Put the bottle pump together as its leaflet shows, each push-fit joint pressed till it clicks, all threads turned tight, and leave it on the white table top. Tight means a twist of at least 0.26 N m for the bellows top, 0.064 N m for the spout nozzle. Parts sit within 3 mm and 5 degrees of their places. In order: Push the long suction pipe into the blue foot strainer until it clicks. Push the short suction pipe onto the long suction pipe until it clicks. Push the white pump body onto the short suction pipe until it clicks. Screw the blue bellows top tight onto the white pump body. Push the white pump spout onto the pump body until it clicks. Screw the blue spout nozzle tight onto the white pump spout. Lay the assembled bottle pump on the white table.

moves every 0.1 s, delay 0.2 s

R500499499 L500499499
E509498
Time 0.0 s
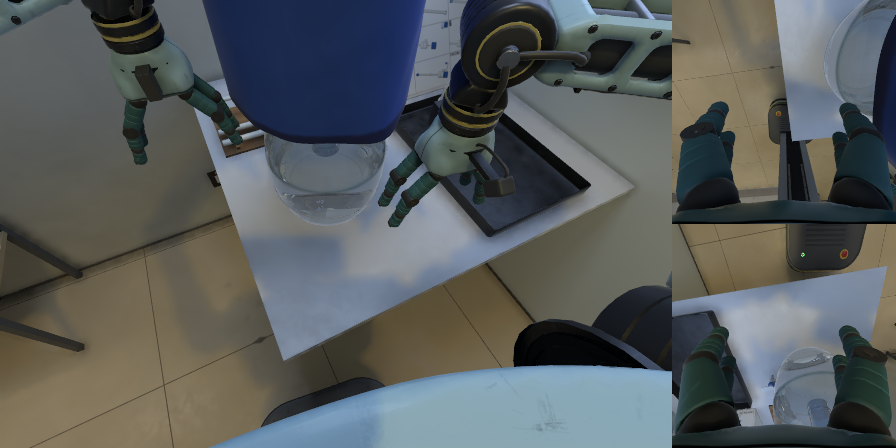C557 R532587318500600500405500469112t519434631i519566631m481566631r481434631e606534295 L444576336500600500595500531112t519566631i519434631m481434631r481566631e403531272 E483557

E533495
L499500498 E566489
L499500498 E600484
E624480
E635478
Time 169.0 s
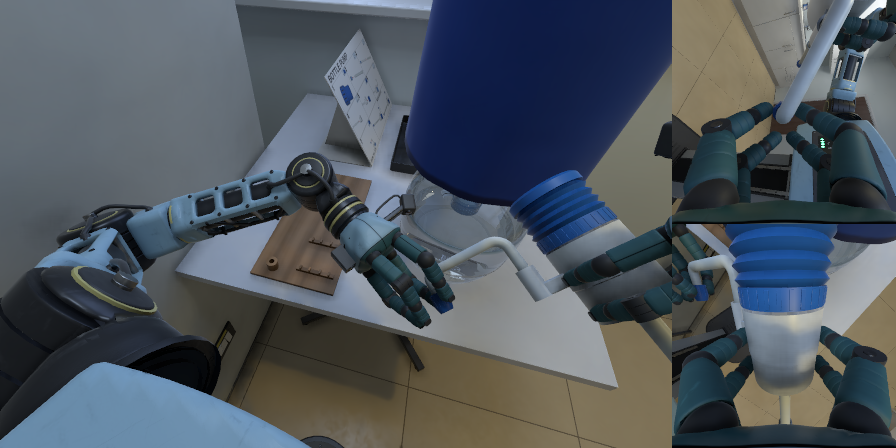C548 R567564290490597524591499540063t518460630i519539631m481539631r481461631e614534216 L525584292564519425491405469020t519517629i519481630m481490630r481510631e418588314 E535548

Ri504447477m504448477r504552477 L508508504526517440500
Ri504447477m504448477r504552477 L510506504526517440500
Ri504447477m504448477r504552477 L511504504526517442500
Ri504447477m504448477r504552477 L510501503523516448500
Ri504447477m504448477r504552477 L508500502519513457500t500500501
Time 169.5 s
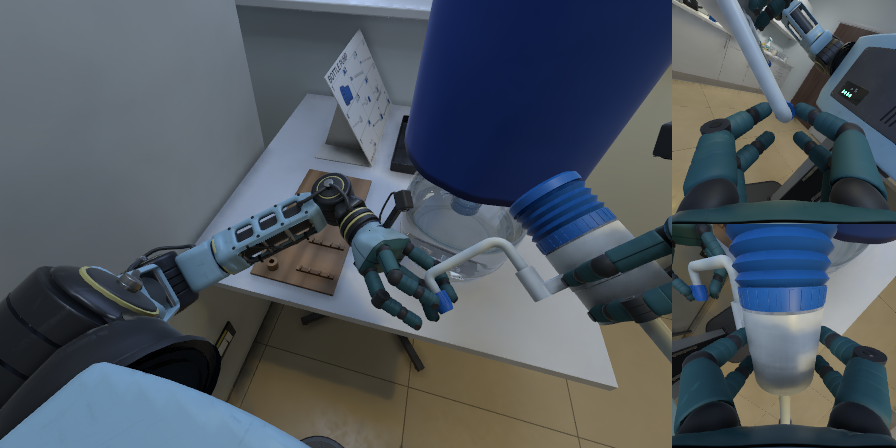C548 R567565290490597524592499540063t518460630i519539631m481539631r481461631e614534216 L527587294551499414421460453022t519518630i519480631m481481630r481519631e432604308 E535548

Ri504447477m504448477r504552477 L505499501513509471500
Ri504447477m504448477r504552477
Ri504447477m504448477r504552477
Ri504447477m504448477r504552477
Ri504447477m504448477r504552477
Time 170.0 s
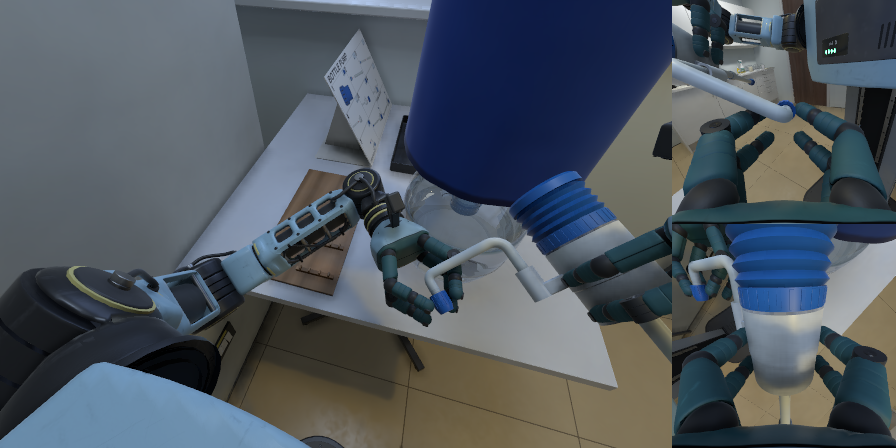C548 R567565290491597524592499540063t518460630i519539631m481539631r481461631e614534216 L530588295535497406408518465022t519519631i519480631m481481630r481519631e447608308 E535548

Ri504447477m504448477r504552477 Lt500501501m500499501
Ri504447477m504448477r504552477 Li500504501m500503501r500496501
Ri504447477m504448477r504552477 L499499499499499501500t500501500
Ri504447477m504448477r504552477 Li500504500m500505500r500496500
Ri504447477m504448477r504552477 L499500499499499502500i500505500m500505500r500494500
Ri504447477m504448477r504552477 L499500499i500506500m500505500r500494500
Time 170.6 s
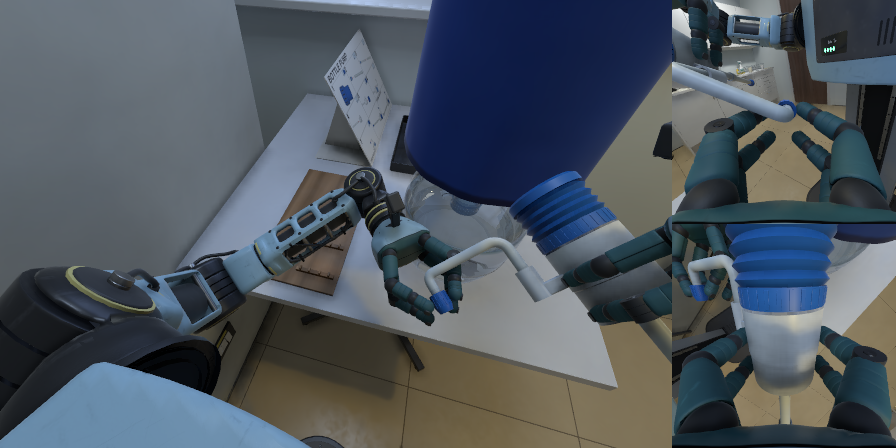C548 R567565290490597524591499540063t518460630i519539631m481539631r481461631e614534216 L530587295535497406408519465021t519520631i519483631m481483631r481516631e447608308 E535548

Ri504447477m504448477r504552477 Lm500505500r500495500
Ri504447477m504448477r504552477 L499499499499500502500i500500499m500505500r500494500
Ri504447477m504448477r504552477 Li500499499m500505500r500494500
Ri504447477m504448477r504552477 Lm500505500r500494500
Ri504447477m504448477r504552477 L499500499500499501500i500501500r500498500
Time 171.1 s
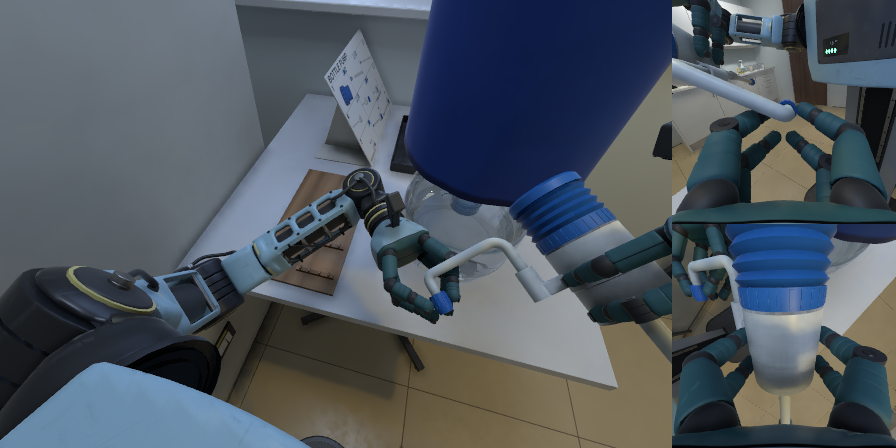C548 R567565290490597524591499541063t518460630i519539631m481539631r481461631e614534216 L530587295535497407408517465018t519520631i519485632m481490631r481509631e447608308 E535548

Ri504447477m504448477r504552477 L499500499500499502500t500491498i500514495m500512494r500488494
Ri504447477m504448477r504552477 L499500499499499502500t500483494i500526488m500523486r500477486
Ri504447477m504448477r504552477 L497500498496497510500t500479491i500532482m500529480r500471479
Ri504447477m504448477r504552477 L494500497490493523500
Ri504447477m504448477r504552477 L491499496483489539500i500531482r500471480
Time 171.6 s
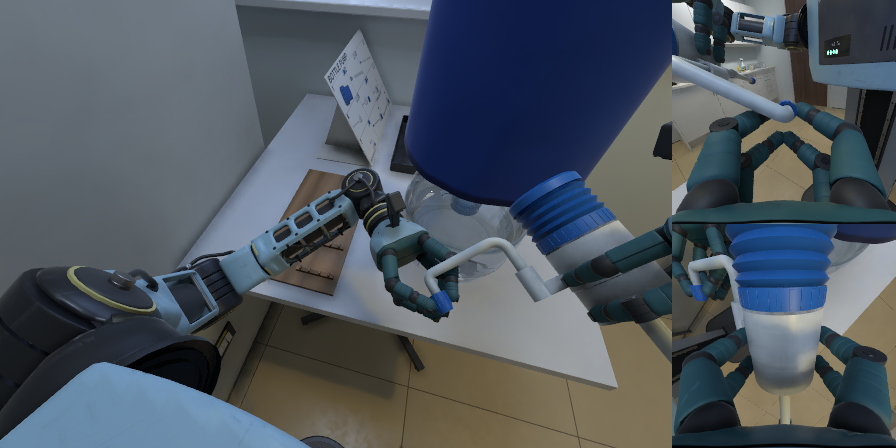C548 R567565290490597524591499540063t518460630i519539631m481539631r481461631e614534216 L530587295537497407408514463014t519517630i519487631m481494630r481505631e446608308 E535548

Ri504447477m504448477r504552477 L488497494477484553500
Ri504447477m504448477r504552477 L488494493473482562500
Ri504447477m504448477r504552477 L488492492470480567500e444465511
Ri504447477m504448477r504552477 L490490493469480569500e450455517
Ri504447477m504448477r504552477 L493488493469479569500
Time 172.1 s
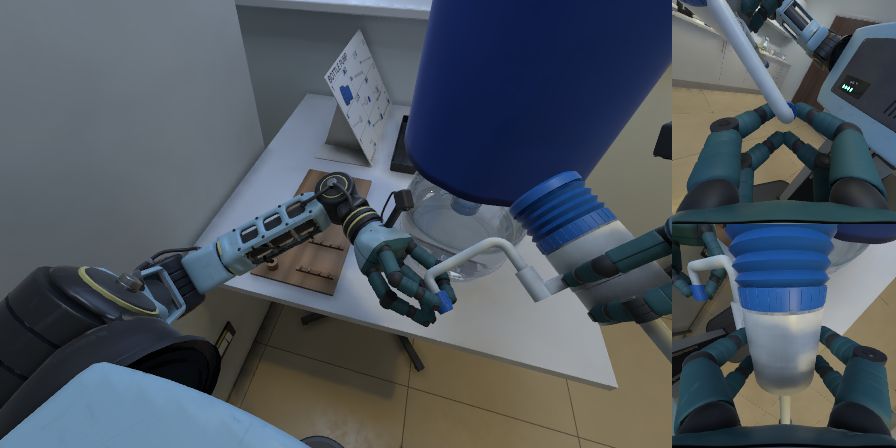C548 R567564290490597524591499541063t518460630i519539631m481539631r481461631e614535216 L527587294554502416428450453013t519517630i519488631m481495630r481504630e432604308 E535548

Ri504447477m504448477r504552477 L496486494470479569500
Ri504447477m504448477r504552477 L499485494470479569500
Ri504447477m504448477r504552477 L501486496472480564500
Ri504447477m504448477r504552477 L503488498475482557500
Ri504447477m504448477r504552477 L503491499482486542500
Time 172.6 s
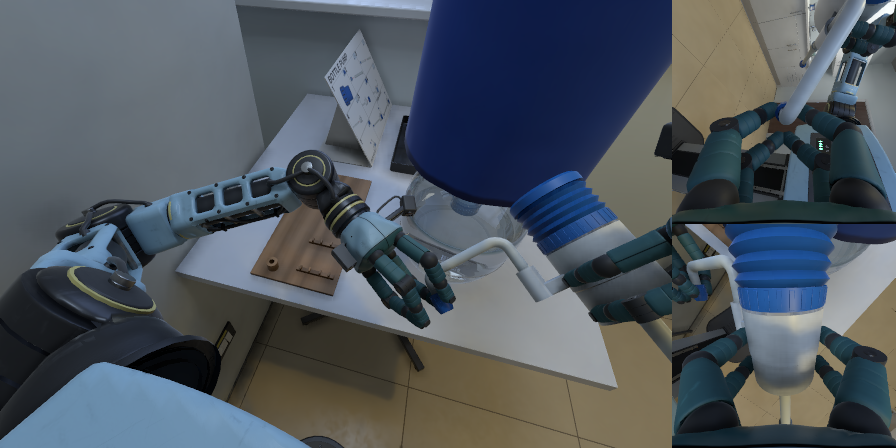C548 R567564290490597524591500541063t518460630i519539631m481539631r481461631e614535216 L525583292563527427516404478013t519516630i519487631m481495630r481504630e417585316 E535548

Ri504447477m504448477r504552477 L502494499489492525500
Ri504447477m504448477r504552477
Ri504447477m504448477r504552477 L501498499498499504500
Ri504447477m504448477r504552477
Ri504447477m504448477r504552477
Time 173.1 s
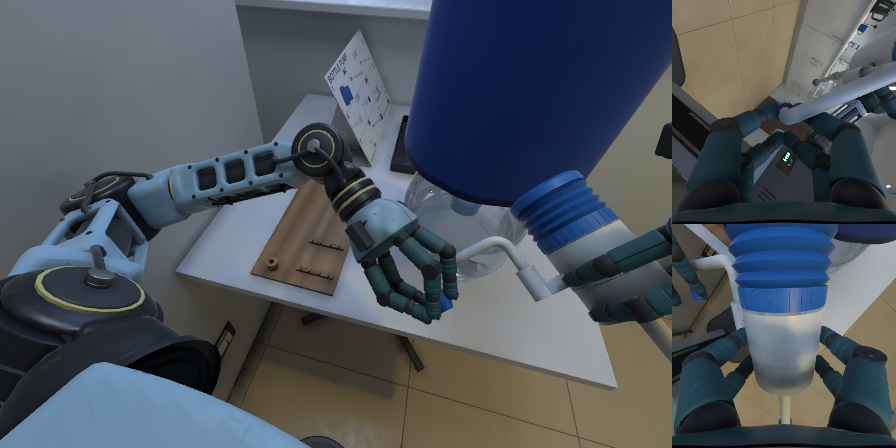C548 R567564290490596524591500541063t518460630i519539631m481539631r481461631e614535216 L526580291558540429559420502013t519516630i519487631m481495630r481504630e420578322 E535548

Ri504447477m504448477r504552477
Ri504447477m504448477r504552477 Lt500488495i500524488m500521488r500479487
Ri504447477m504448477r504552477 L500499498t500496499i500507497m500506497r500494497
Ri504447477m504448477r504552477 Lt500501500i500499500m500499500r500501500
Ri504447477m504448477r504552477 Lt500504500i500497500m500497500r500503500
Ri504447477m504448477r504552477 Lt500506500i500495499m500494500r500506500
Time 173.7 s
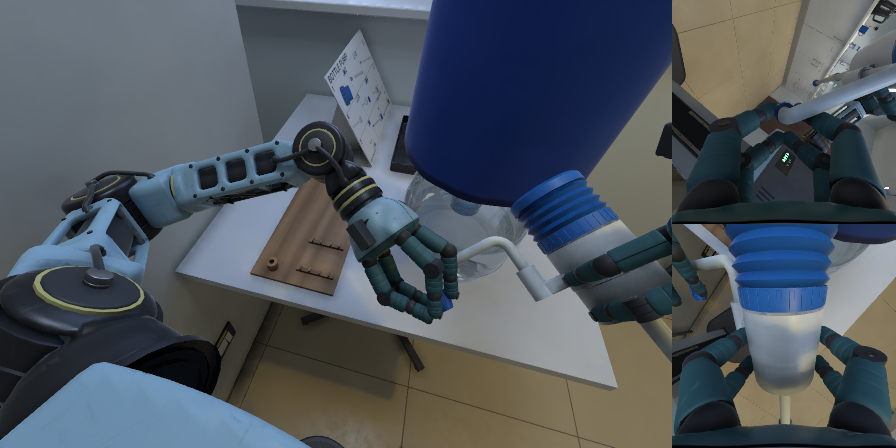C548 R567564290490596524591500540063t518460630i519539631m481539631r481461631e614535216 L526580292558541429560420503015t519516630i519485632m481494630r481505631e421578323 E535548

Ri504447477m504448477r504552477 Lt500507501i500495499m500488500r500513500
Ri504447477m504448477r504552477 Lt500502501
Ri504447477m504448477r504552477 Lt500499501m500492500r500509500
Ri504447477m504448477r504552477 L499501499501501497500i500501500
Ri504447477m504448477r504552477 L498503499506504486500i500501500m500498500
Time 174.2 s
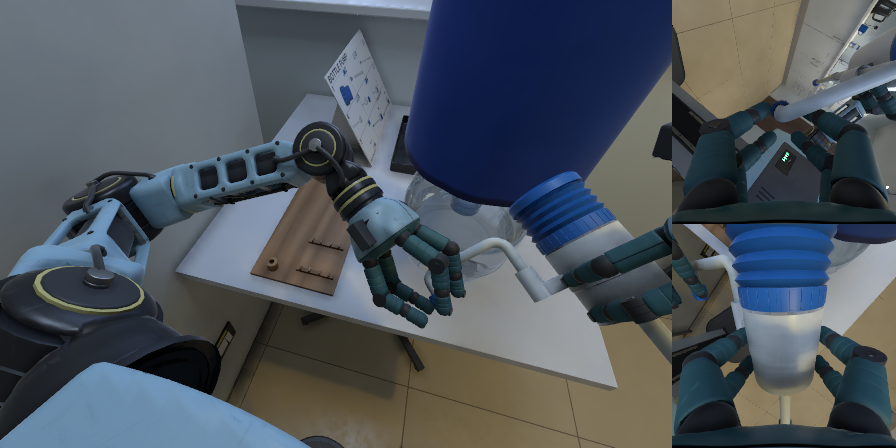C548 R567565290490597524591499540063t518460630i519539631m481539631r481461631e614535216 L526580291558541429560420503027t519522631i519479631m481483631r481517631e421578323 E535548

Ri504447477m504448477r504552477 L497505499512508472500
Ri504447477m504448477r504552477 L496508500518512458500
Ri504447477m504448477r504552477 L496510501522515449500
Ri504447477m504448477r504552477 L498512502524516444500
Ri504447477m504448477r504552477 L500512503525517441500
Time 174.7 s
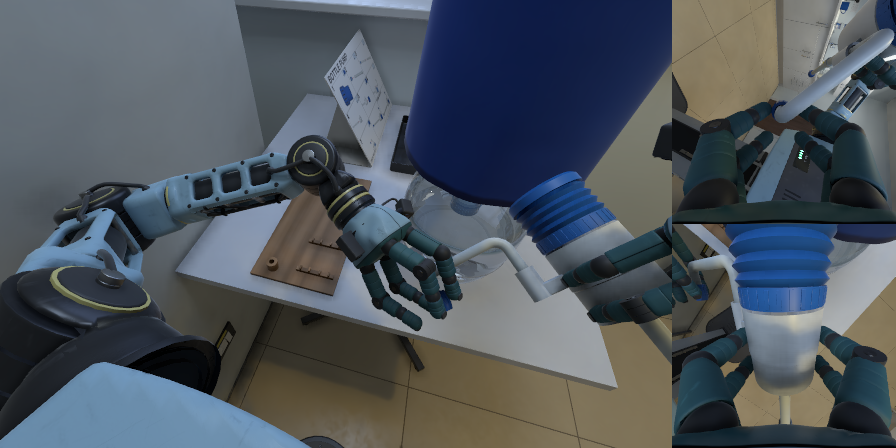C548 R567565290490597524591499540063t518460630i519539631m481539631r481461631e614535216 L525582291562531428532406487025t519521631i519479631m481480631r481520631e418580320 E535548

Ri504447477m504448477r504552477 L502512504526517440500
Ri504447477m504448477r504552477 L504510504526517440500
Ri504447477m504448477r504552477 L506509504526517440500
Ri504447477m504448477r504552477 L508508504526517440500
Ri504447477m504448477r504552477 L510506504526517440500
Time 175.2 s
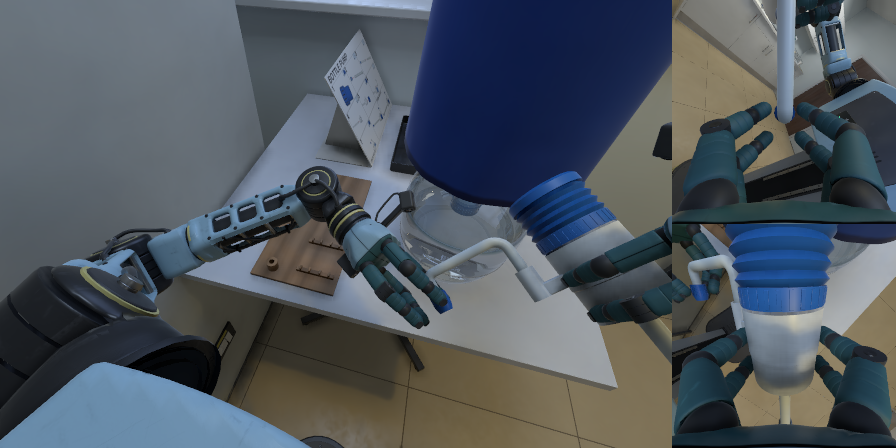C548 R567565290490597524591499540063t518460630i519539631m481539631r481461631e614535216 L526586293560507420451424457025t519521631i519479631m481480631r481520631e422596311 E535548

Ri504447477m504448477r504552477 L510504504525517442500
Ri504447477m504448477r504552477 L510501503523515447500
Ri504447477m504448477r504552477 L508500502519513456500
Ri504447477m504448477r504552477 L505499500513508471500
Ri504447477m504448477r504552477
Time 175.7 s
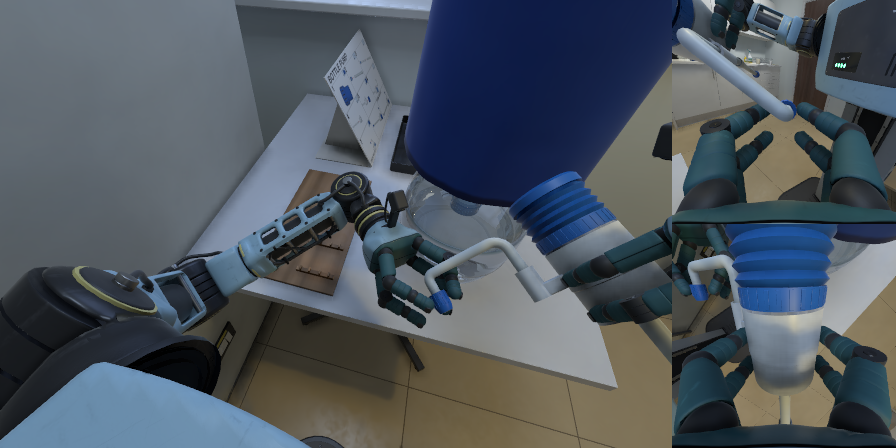C548 R567565290490597524591499540063t518460630i519539631m481539631r481461631e614535216 L529588295541496409409499459025t519521631i519479631m481480631r481520631e441607307 E535548

Ri504447477m504448477r504552477
Ri504447477m504448477r504552477
Ri504447477m504448477r504552477
Ri504447477m504448477r504552477 Lt500499500i500501500r500499500
Ri504447477m504448477r504552477 Lt500495500i500505500m500504500r500496500
Ri504447477m504448477r504552477 L499499499500500501500
Ri504447477m504448477r504552477 Lt500495500i500505500m500504500r500496500
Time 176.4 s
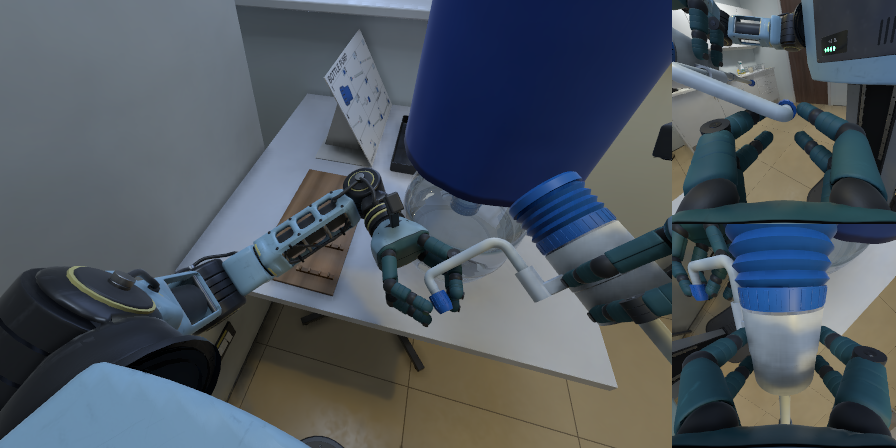C548 R567565290490597524591499540063t518460630i519539631m481539631r481461631e614535216 L530588295535497406408520465025t519520631i519479631m481480631r481520631e447608308 E535548

Ri504447477m504448477r504552477 L499499499499500502500t500501500i500505500m500504500r500496500
Ri504447477m504448477r504552477 Li500500501m500504500r500496500
Ri504447477m504448477r504552477 L499499499499500502500i500499500m500504500r500496500
Ri504447477m504448477r504552477 Lm500504500r500496500
Ri504447477m504448477r504552477 L499500499499499502500m500504500r500496500
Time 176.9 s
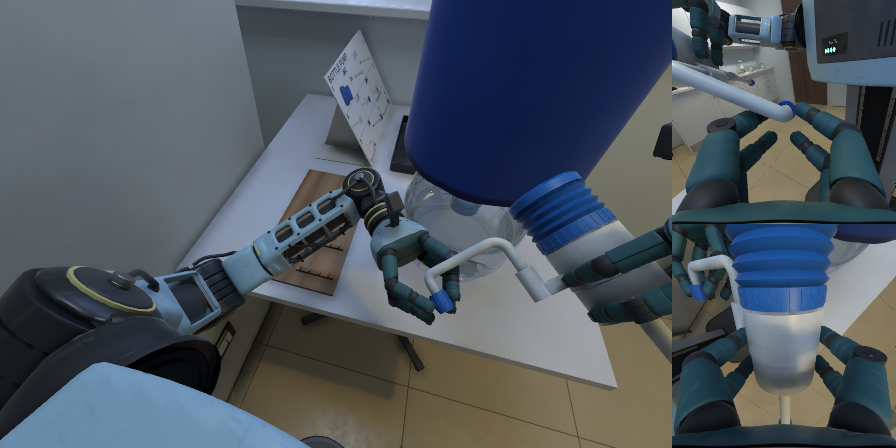C548 R567565290490597524591499540063t518460630i519539631m481539631r481461631e614535216 L530587295535497406408518465018t519519631i519484631m481485631r481514631e447608308 E535548

Ri504447477m504448477r504552477 L499500499m500504501r500496501
Ri504447477m504448477r504552477 Lm500504500r500496500
Ri504447477m504448477r504552477 L499499499500500501500m500505500r500495500
Ri504447477m504448477r504552477 L499499499500500502500t500498499i500502499m500502499r500498499
Ri504447477m504448477r504552477 L497499498496497510500t500490497i500515495m500513494r500487494
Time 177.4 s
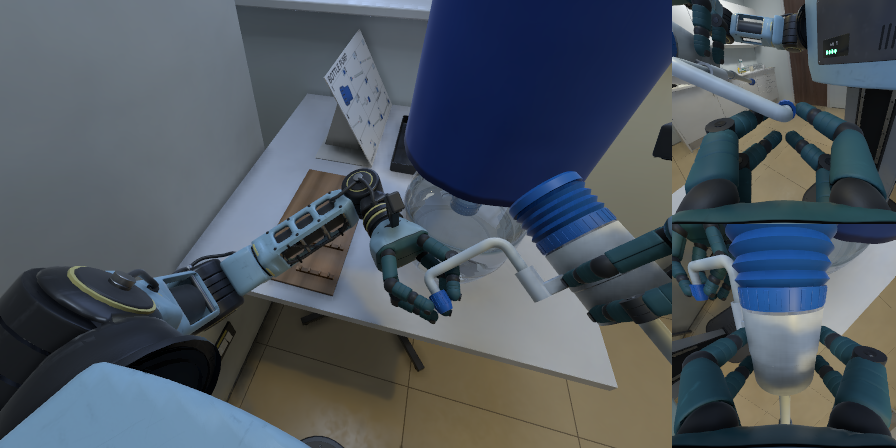C548 R567565290490597524591499540063t518460630i519539631m481539631r481461631e614535216 L530588295536497407408516464020t519519631i519483631m481491631r481509631e446608308 E535548

Ri504447477m504448477r504552477 L495499497490493523500t500483493i500526488m500523486r500477486
Ri504447477m504448477r504552477 L491499496483488539500t500479490i500531483m500528481r500472481
Ri504447477m504448477r504552477 L489497495477484554500i500529484e450485503
Ri504447477m504448477r504552477 L488495494473481563500t500480491e443475507
Ri504447477m504448477r504552477 L488492493470480567500i500529483e444465512
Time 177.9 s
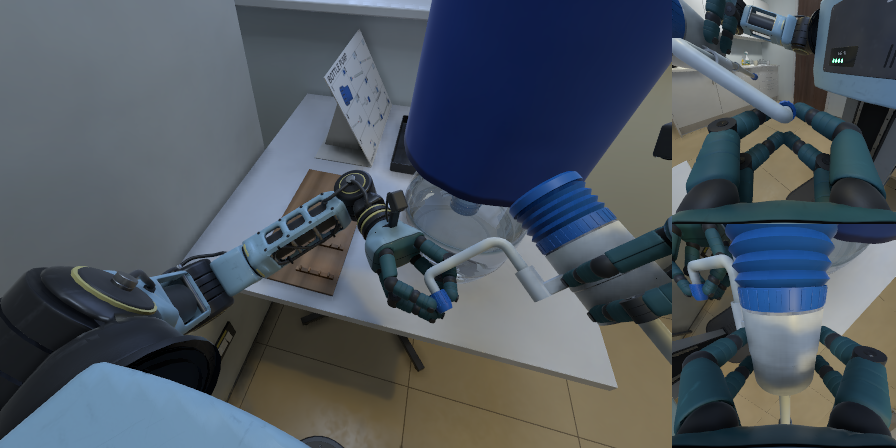C548 R567565290490596524592499540063t518460630i519539631m481539631r481461631e614535216 L529587295542497409409493458013t518516630i519486630m481495630r481505630e441607307 E535548

Ri504447477m504448477r504552477 L490490493469480568500e451456516
Ri504447477m504448477r504552477 L493488493469479569500
Ri504447477m504448477r504552477 L496486494470479569500
Ri504447477m504448477r504552477 L499486494470479569500
Ri504447477m504448477r504552477 L501486496472480564500
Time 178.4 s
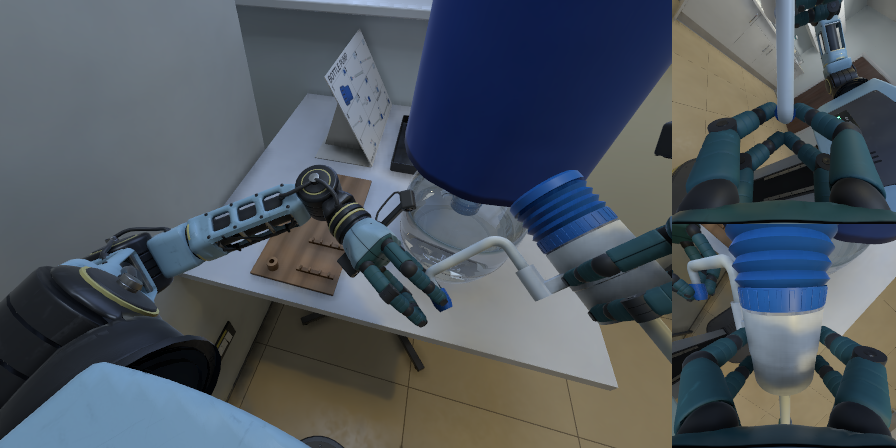C548 R567564290490596524592499540063t518460630i519539631m481539631r481461631e614535216 L525585293562513422467414460013t518516630i519486630m481495630r481505630e420593312 E535548

Ri504447477m504448477r504552477 L503488498475482557500
Ri504447477m504448477r504552477 L503490499481486542500
Ri504447477m504448477r504552477 L502494499489492525500
Ri504447477m504448477r504552477
Ri504447477m504448477r504552477
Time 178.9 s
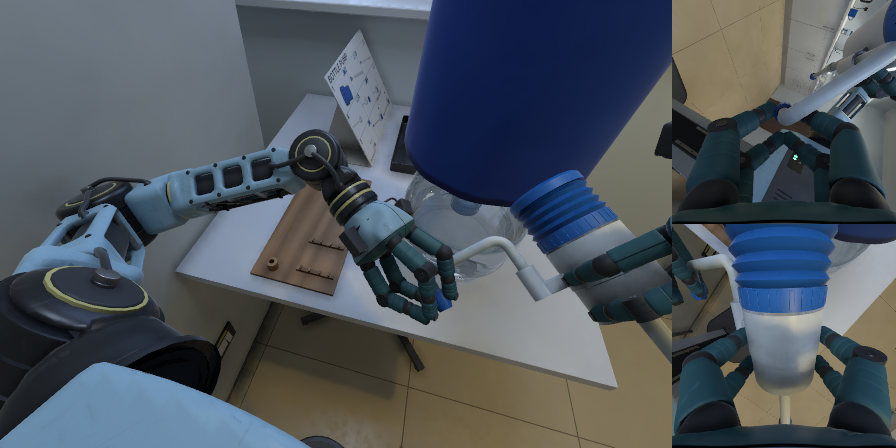C548 R567564290490596524591500540063t518460630i519539631m481539631r481461631e614535216 L526581292559538429551414497013t518515630i519486630m481495630r481505630e419578321 E535548

Ri504447477m504448477r504552477
Ri504447477m504448477r504552477
Ri504447477m504448477r504552477 Lt500487495i500522490m500520489r500480489
Ri504447477m504448477r504552477 Lt500496498i500507497m500506497r500494497
Ri504447477m504448477r504552477 Lt500501500i500499500m500499500r500501500
Ri504447477m504448477r504552477 Lt500504500i500497500m500497500r500503500
Ri504447477m504448477r504552477 Lt500506501i500496500m500494500r500506500
Ri504447477m504448477r504552477 Lt500507500i500496499m500488500r500512500
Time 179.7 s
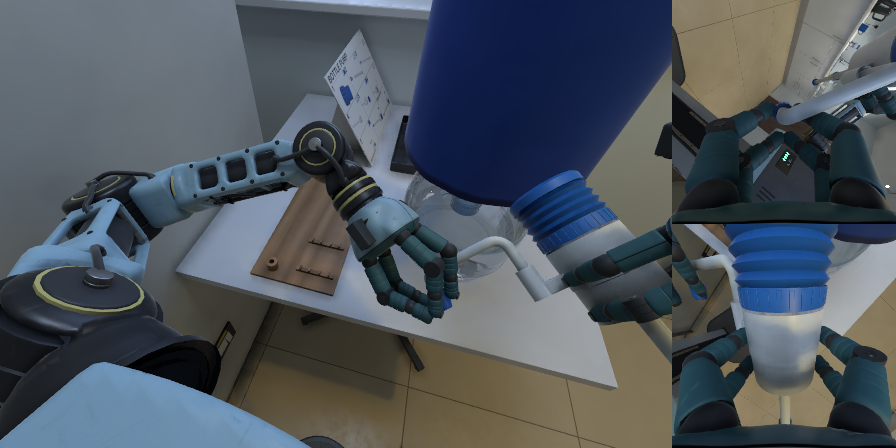C548 R567565290490596524591500540063t518460630i519539631m481539631r481461631e614535216 L526580292558540429559420502017t518516630i519483631m481493630r481507630e421578323 E535548

Ri504447477m504448477r504552477 Lt500502501i500496500m500489501r500511501
Ri504447477m504448477r504552477 Lt500499501r500509501
Ri504447477m504448477r504552477 L499500499501500497500i500500501m500496500
Ri504447477m504448477r504552477 L498502499506504486500t500499500i500501500
Ri504447477m504448477r504552477 L496505499512508473500m500498500
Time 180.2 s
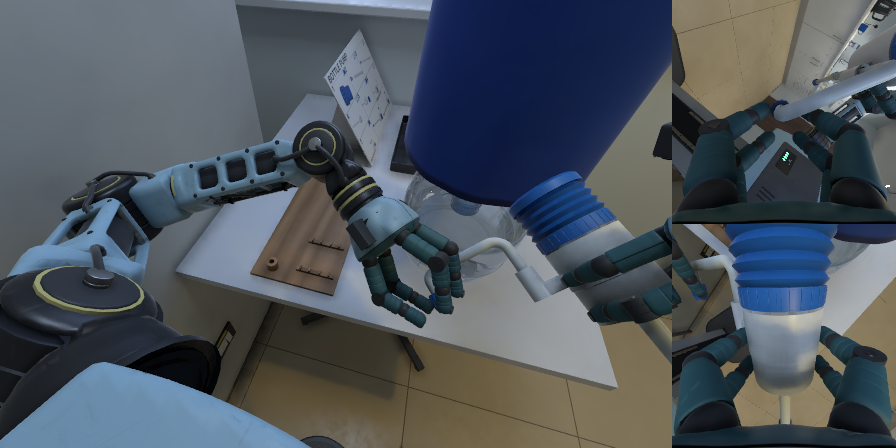C548 R567565290490597524591499540063t518460630i519539631m481539631r481461631e614535216 L526580292558540429559419502027t518521631i519478631m481482631r481519631e421578323 E535548

Ri504447477m504448477r504552477 L496508500518512459500
Ri504447477m504448477r504552477 L496511501522515449500
Ri504447477m504448477r504552477 L498512502524516443500
Ri504447477m504448477r504552477 L500512503525517441500
Ri504447477m504448477r504552477 L502511504526517440500
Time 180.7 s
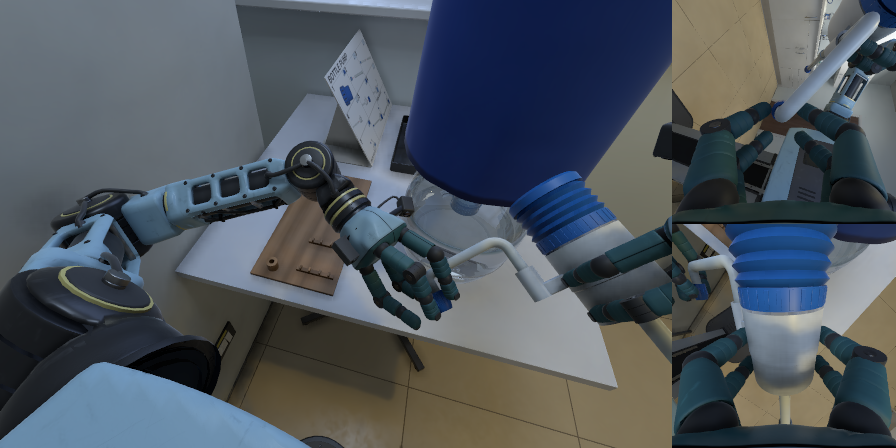C548 R567565290490597524591499540063t518460630i519539631m481539631r481461631e614535216 L525582292563527427517404479025t518520631i519479631m481480631r481520631e417582318 E535548

Ri504447477m504448477r504552477 L504511504526517440500
Ri504447477m504448477r504552477 L506509504526517440500
Ri504447477m504448477r504552477 L508508504526517440500
Ri504447477m504448477r504552477 L510506504526517440500
Ri504447477m504448477r504552477 L511504504525517442500
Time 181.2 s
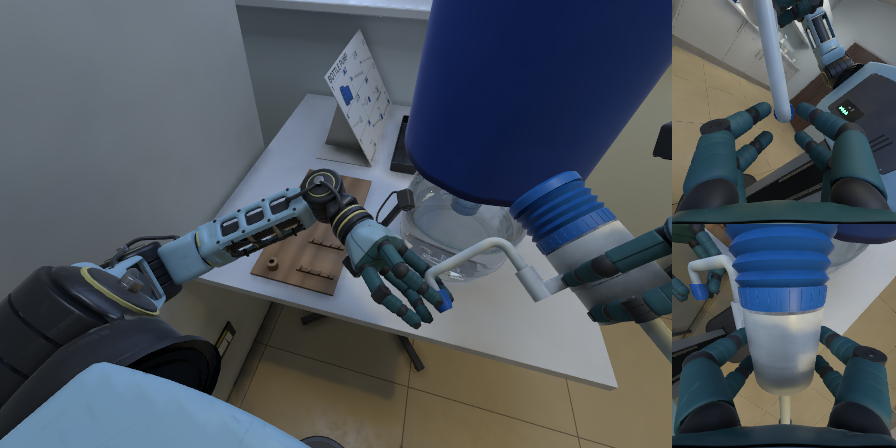C548 R567565290490597524591499540063t518460630i519539631m481539631r481461631e614535216 L526586294557503418437437454025t518520631i519479631m481479631r481520631e425599310 E535548

Ri504447477m504448477r504552477 L510502503523515448500
Ri504447477m504448477r504552477 L508500502519513456500
Ri504447477m504448477r504552477 L505499500513508471500
Ri504447477m504448477r504552477
Ri504447477m504448477r504552477
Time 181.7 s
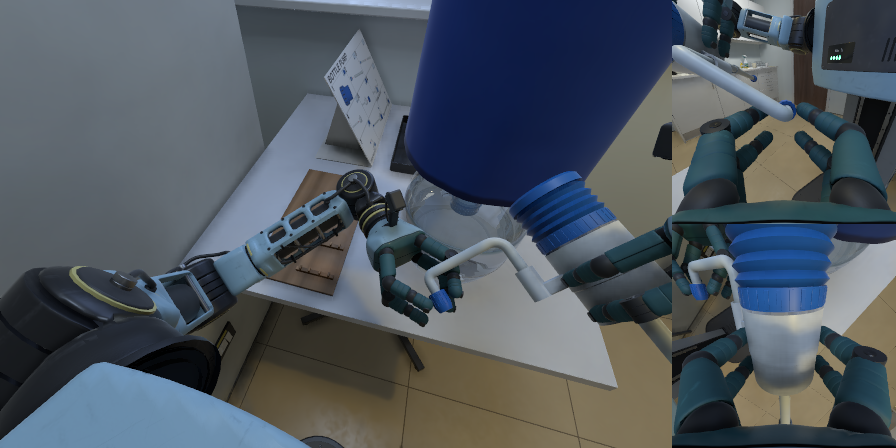C548 R567565290490597524591499540063t518460630i519539631m481539631r481461631e614534216 L529587295537496407408511463025t518520631i519479631m481479631r481520631e444607308 E535548

Ri504447477m504448477r504552477
Ri504447477m504448477r504552477
Ri504447477m504448477r504552477 Lt500499500i500501500m500501500r500498500
Rt500535492i504447477m504448477r504552477 Lt500496500i500505500m500504500r500495500
Ri504447477m504448477r504552477 L499499499500500501500r500495500
Ri504447477m504448477r504552477 Lt500496500i500505500m500504500r500495500
Ri504447477m504448477r504552477 L499499499499500502500t500501500i500505500m500504500r500495500
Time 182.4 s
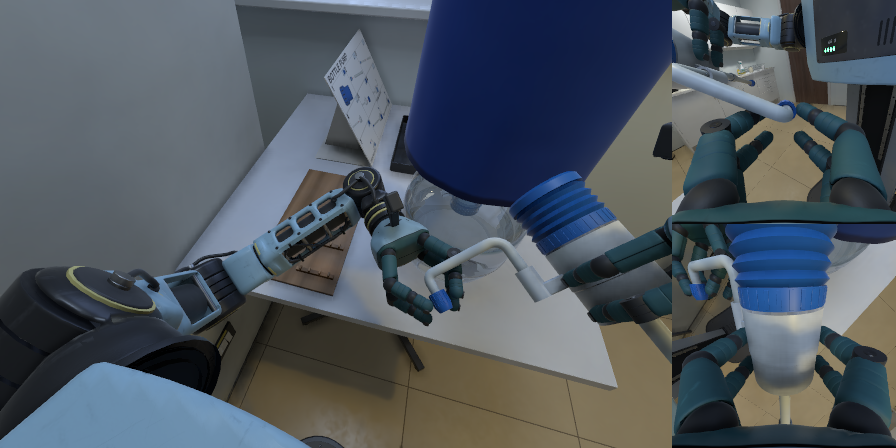C548 R567565290490597524591499540063t518460630i519539631m481539631r481461631e614535216 L530587295535497406408520465023t518519631i519480631m481480631r481519631e447608308 E535548

Ri504447477m504448477r504552477 Li500505500m500504500r500495500
Ri504447477m504448477r504552477 L499500499499500502500i500499500m500504500r500495500
Ri504447477m504448477r504552477 Li500499500m500504500r500495500
Ri504447477m504448477r504552477 L499500499499499502500m500504501r500495500
Ri504447477m504448477r504552477 Lm500504500r500494500
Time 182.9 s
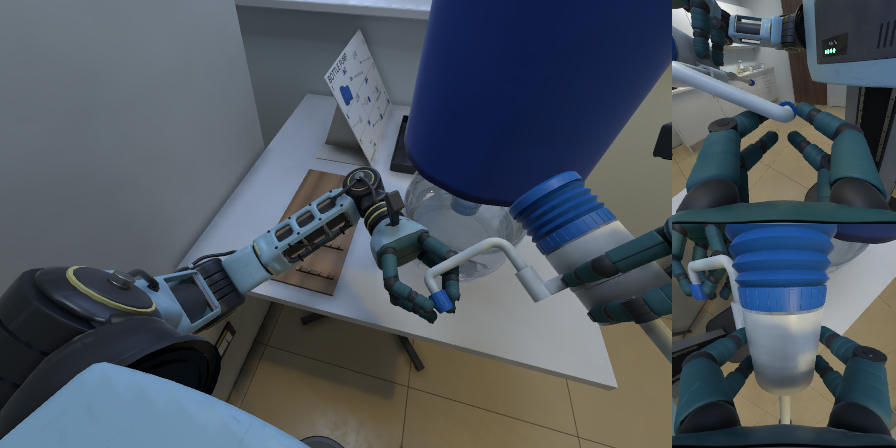C548 R567565290490597524591499540063t518460631i519539631m481539631r481461631e614535216 L530587295535497406408518465018t518519631i519485632m481486631r481511631e447608308 E535548

Ri504447477m504448477r504552477 Lm500505500
Ri504447477m504448477r504552477 L499499499500500501500m500506500
Ri504447477m504448477r504552477 L499499499499500502500
Ri504447477m504448477r504552477 L497499498496497510500t500491497i500514495m500512494r500487493
Ri504447477m504448477r504552477 L495500497490493523500t500483493i500525488m500522486r500475485
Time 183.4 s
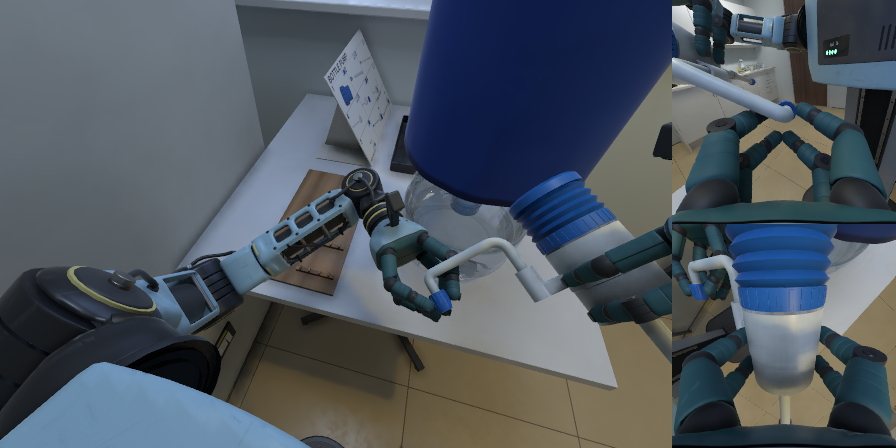C548 R567565290490597524591499540063t518460631i519539631m481539631r481461631e614535216 L530587295536497407408516464019t518519631i519484631m481492632r481506632e446608308 E535548

Ri504447477m504448477r504552477 L491499496483488539500t500479490i500532482m500529479r500468478
Ri504447477m504448477r504552477 L489497495477484554500t500480491e449484503
Ri504447477m504448477r504552477 L488494494473482563500m500528481r500470479
Ri504447477m504448477r504552477 L488492493471480567500
Ri504447477m504448477r504552477 L490490493470480568500
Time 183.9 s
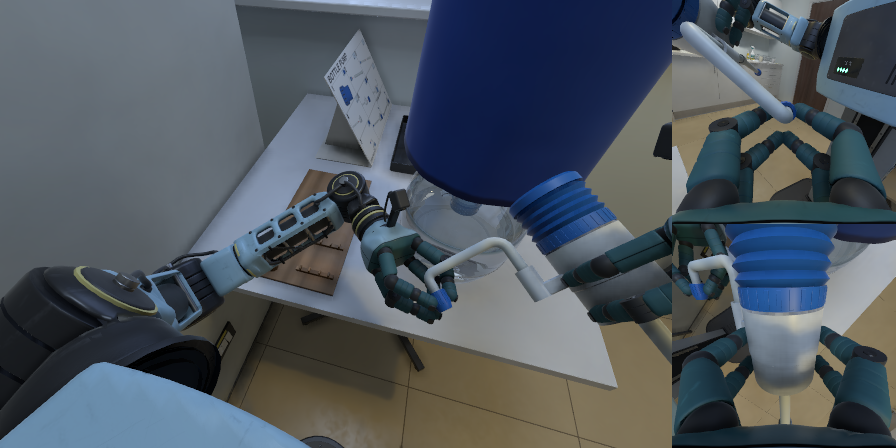C548 R567565290490596524592499540063t518460631i519539631m481539631r481461631e614535216 L528587295547498412414477455013t518516630i519487631m481494630r481504631e437606307 E535548

Ri504447477m504448477r504552477 L493488493469479569500
Ri504447477m504448477r504552477 L496486493469479569500
Ri504447477m504448477r504552477 L499485494469479569500
Ri504447477m504448477r504552477 L501486496472480564500
Ri504447477m504448477r504552477 L503487498475482557500
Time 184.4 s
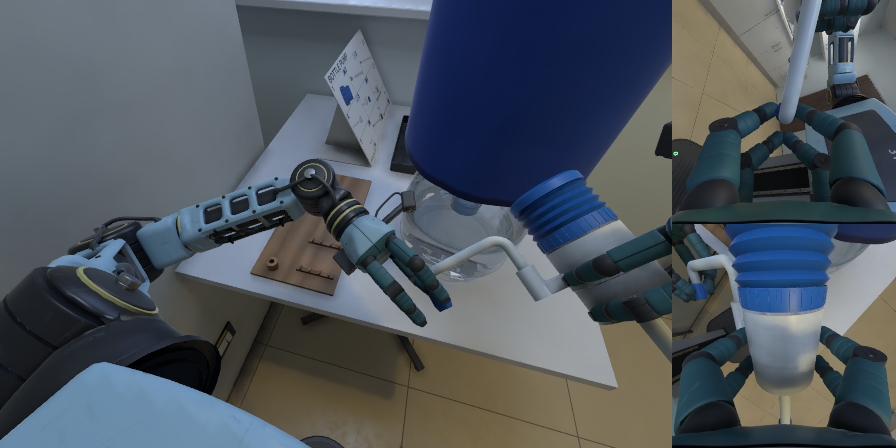C548 R567564290490596524591500540063t518460631i519539631m481539631r481461631e614535216 L525584292563518425487407466013t518516630i519487631m481494630r481504631e418589314 E535548

Ri504447477m504448477r504552477 L503491499482486542500
Ri504447477m504448477r504552477 L502494499489492525500
Ri504447477m504448477r504552477
Ri504447477m504448477r504552477
Ri504447477m504448477r504552477
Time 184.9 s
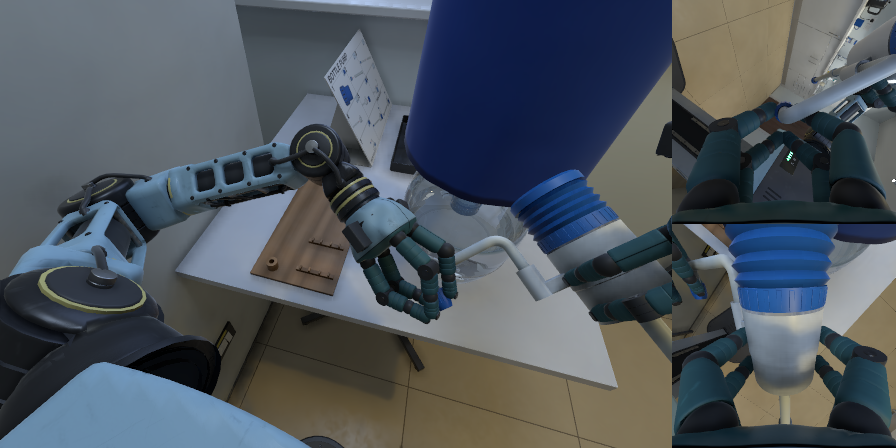C548 R567564290490596524591500540063t518460631i519539631m481539631r481461631e614535216 L526580292558540429557418501013t518516630i519486631m481494630r481504631e420578322 E535548

Ri504447477m504448477r504552477
Ri504447477m504448477r504552477 Lt500487495i500523489m500521488r500478487
Ri504447477m504448477r504552477 Lt500496499i500507498m500506497r500493497
Ri504447477m504448477r504552477 Lt500501500i500499500m500499500r500501500
Ri504447477m504448477r504552477 Lt500504500i500497500m500497500r500503500
Ri504447477m504448477r504552477 Lt500506500i500496499m500494500r500506500
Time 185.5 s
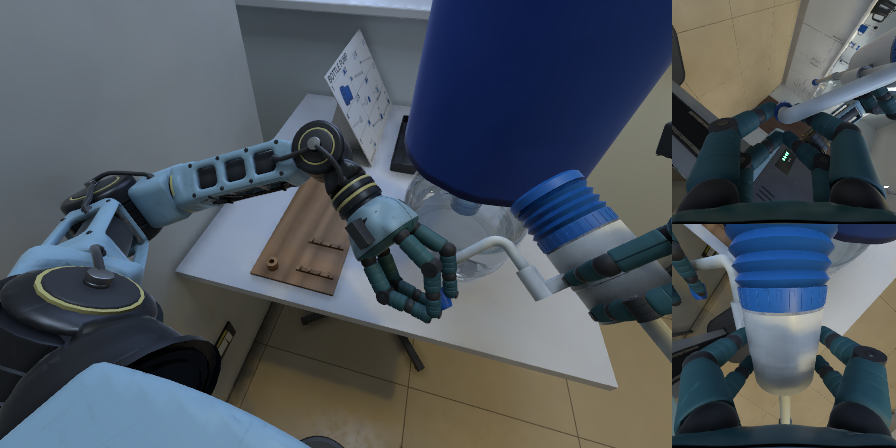C548 R567564290490596524591500540063t518460631i519539631m481539631r481461631e614535216 L526580292558540429560420503015t518516630i519485632m481493631r481504631e421578322 E535548

Ri504447477m504448477r504552477 Lt500507501i500496499m500489500r500514500
Ri504447477m504448477r504552477 Lt500502501i500497499m500489500r500513500
Ri504447477m504448477r504552477 Lt501499501
Ri504447477m504448477r504552477 L500500499502501497500i500500499
Ri504447477m504448477r504552477 L498502499506504486500i500501500
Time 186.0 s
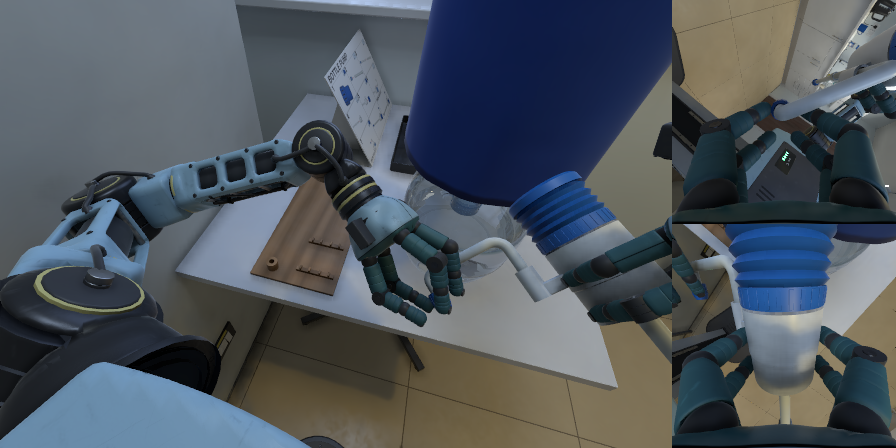C548 R567565290490597524591499540063t518460631i519539631m481539631r481461631e614535216 L526580292558540429559419503027t518522631i519479631m481482631r481517631e421578322 E535548

Ri504447477m504448477r504552477 L497505499512508473500
Ri504447477m504448477r504552477 L496508500518512459500r500501500
Ri504447477m504448477r504552477 L496511501522515449500
Ri504447477m504448477r504552477 L498512502524516443500
Ri504447477m504448477r504552477 L500512503525517441500
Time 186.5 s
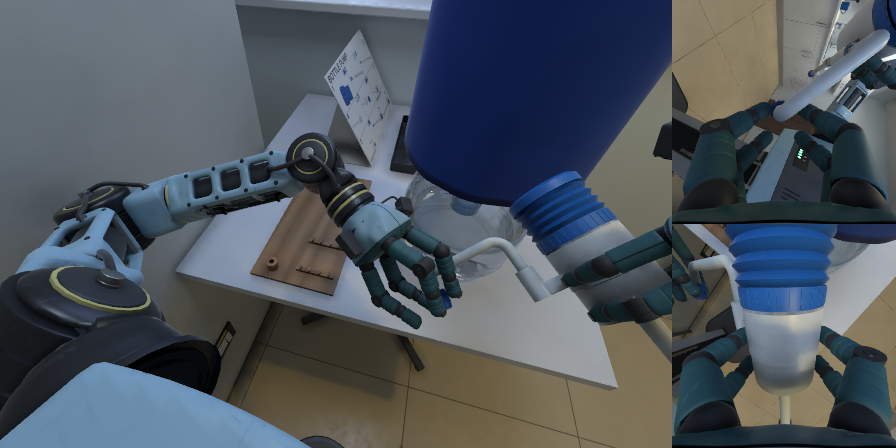C548 R567565290490597524591499540063t518460631i519539631m481539631r481461631e614535216 L525581292562532428532406486025t519520631i519479631m481479631r481520631e418580320 E535548

Ri504447477m504448477r504552477 L502512503526517440500
Ri504447477m504448477r504552477 L504511504526517440500
Ri504447477m504448477r504552477 L506510504526517440500
Ri504447477m504448477r504552477 L508508504526517440500
Ri504447477m504448477r504552477 L510506504526517440500
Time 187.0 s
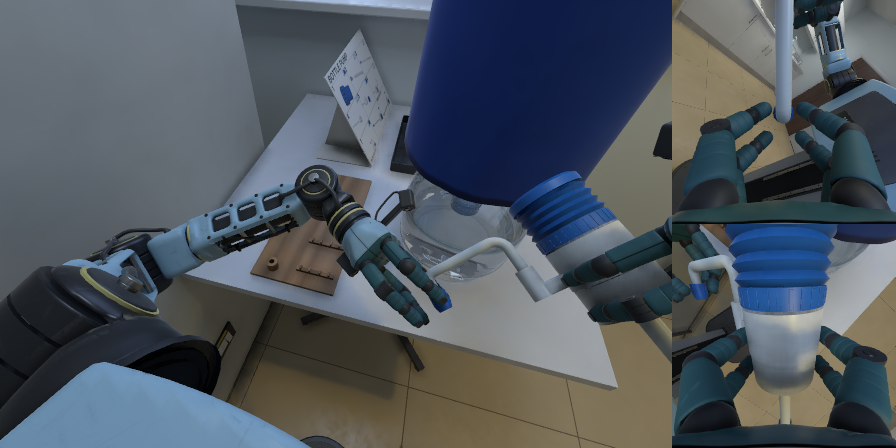C548 R567565290490597524591499540063t518460631i519539631m481539631r481461631e614535216 L526585293560507420451424457025t519520631i519480631m481479631r481521631e422596311 E535548

Ri504447477m504448477r504552477 L511503504525517442500e552518499
Ri504447477m504448477r504552477 L510501503523515448500
Ri504447477m504448477r504552477 L508500502519513456500
Ri504447477m504448477r504552477 L505499500513509471500
Ri504447477m504448477r504552477
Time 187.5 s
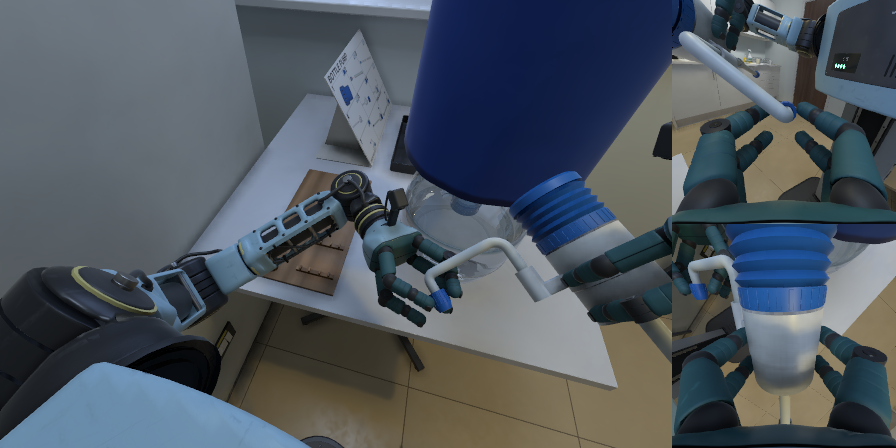C548 R567565290490597524591499540063t518460631i519539631m481539631r481461631e614534216 L529587295541497409409499459024t519520631i519480631m481479631r481521631e440607308 E535548

Ri504447477m504448477r504552477
Ri504447477m504448477r504552477
Ri504447477m504448477r504552477
Ri504447477m504448477r504552477 Lt500499500m500501500r500498500
Ri504447477m504448477r504552477 Lt500495500i500504500m500505500r500494500
Ri504447477m504448477r504552477 L499500500500499501500
Ri504447477m504448477r504552477 L499500500499499501500t500498500i500504500m500505500r500494500
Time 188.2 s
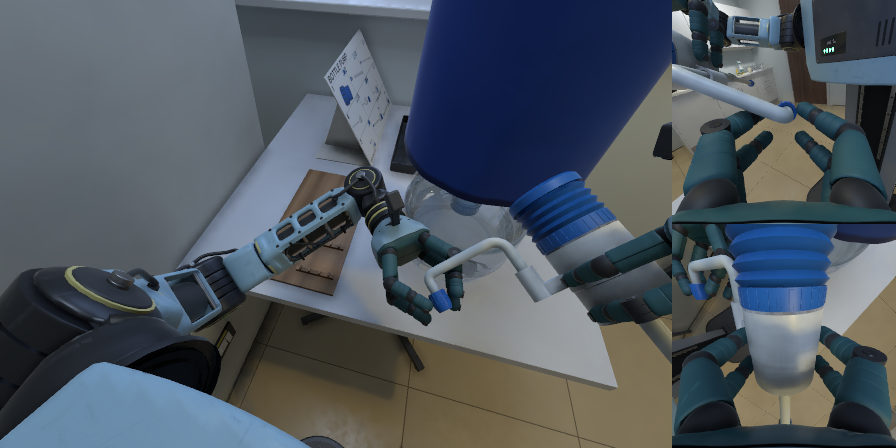C548 R567565290490597524591499540063t518460631i519539631m481539631r481461631e614535216 L530587295534497406408520466024t519520631i519480631m481479631r481520631e447607309 E535548

Ri504447477m504448477r504552477 L499500499499499502500t500501500i500504500m500505500r500494500
Ri504447477m504448477r504552477 Li500504500m500505500r500494500
Ri504447477m504448477r504552477 Li500505500m500505500r500494500
Ri504447477m504448477r504552477 L499499499499500502500i500499500m500505500r500494500
Ri504447477m504448477r504552477 Li500499500m500505500r500494500
